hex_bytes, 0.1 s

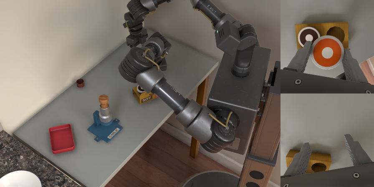R -25 1338 1568, 10 99 -8, 62 0 78, 63. L 36 1318 1384, -5 94 33, 98 -2 21, 56. Camera 1465, -1 72 69, 100 2 0

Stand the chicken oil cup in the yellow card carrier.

8008008008008008006E084685D89A7DD82E8A1813
